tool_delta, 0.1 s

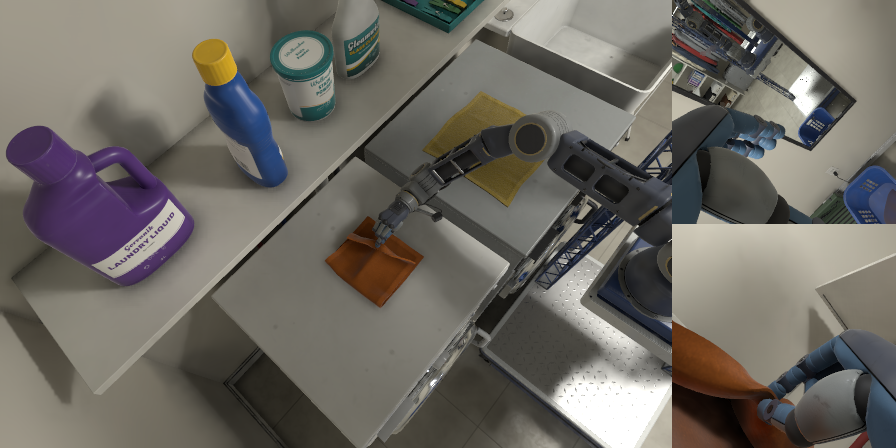R 8 1033 458, -53 64 -56, -43 -77 -47, 0, tips 12 34 103, 14 47 105, 5 38 53, -8 36 47. L 511 311 86, 0 100 0, 68 0 73, 81, tips 13 10 103, 18 -89 104, 3 -89 105, -11 -90 102. Camera 1087, -9 89 45, 99 10 0

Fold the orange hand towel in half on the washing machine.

R500480484502500500501t503522489i505476487m500500501r500500500 L500500500500500500500
